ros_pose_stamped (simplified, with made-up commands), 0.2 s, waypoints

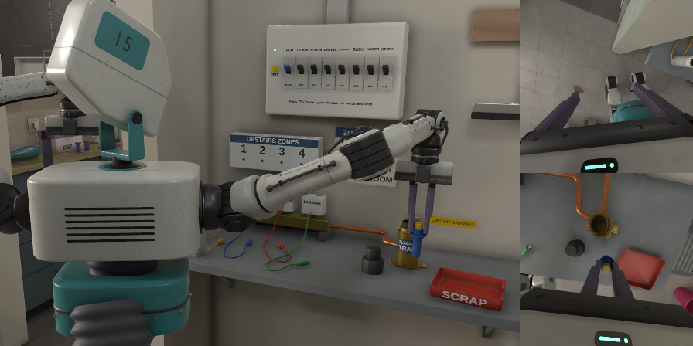R 132 -695 135, 1 0 -100, -44 -90 -1, 24. L 300 165 225, 0 0 -100, 0 -100 0, 128. Base. Camera -955 -214 501, 98 -8 -20, -8 -100 1
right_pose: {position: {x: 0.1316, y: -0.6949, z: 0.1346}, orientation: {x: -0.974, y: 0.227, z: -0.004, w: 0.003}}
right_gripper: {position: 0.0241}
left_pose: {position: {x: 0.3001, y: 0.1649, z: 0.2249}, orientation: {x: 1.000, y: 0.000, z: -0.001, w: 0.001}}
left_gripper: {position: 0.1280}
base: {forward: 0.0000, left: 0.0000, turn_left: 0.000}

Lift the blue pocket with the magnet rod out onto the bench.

right_pose: {position: {x: 0.1308, y: -0.6943, z: 0.1043}, orientation: {x: -0.974, y: 0.226, z: -0.002, w: 0.003}}
right_gripper: {position: 0.0000}
left_pose: {position: {x: 0.3003, y: 0.1650, z: 0.2248}, orientation: {x: 1.000, y: 0.000, z: 0.000, w: 0.000}}
base: {forward: -0.0002, left: 0.0000, turn_left: 0.000}
